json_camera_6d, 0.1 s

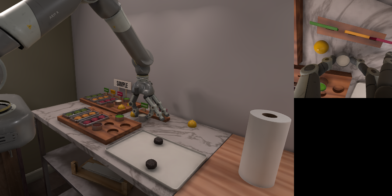R -23 83 977, -1 96 28, 88 14 -46, 39, tips 0 -32 176, 30 123 159, 0 30 179, -30 124 157. Base. Camera 392, 3 -96 -28
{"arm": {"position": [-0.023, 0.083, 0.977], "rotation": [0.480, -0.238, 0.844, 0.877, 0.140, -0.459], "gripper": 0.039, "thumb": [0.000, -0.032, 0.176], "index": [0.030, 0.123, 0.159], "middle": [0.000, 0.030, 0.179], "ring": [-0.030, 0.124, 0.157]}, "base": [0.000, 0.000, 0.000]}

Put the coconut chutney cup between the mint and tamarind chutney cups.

{"arm": {"position": [-0.023, 0.083, 0.977], "rotation": [0.480, -0.239, 0.844, 0.877, 0.140, -0.460], "gripper": 0.023, "thumb": [0.000, -0.023, 0.173], "index": [0.030, 0.122, 0.159], "middle": [0.000, 0.013, 0.172], "ring": [-0.030, 0.120, 0.160]}, "base": [0.000, 0.000, 0.000]}
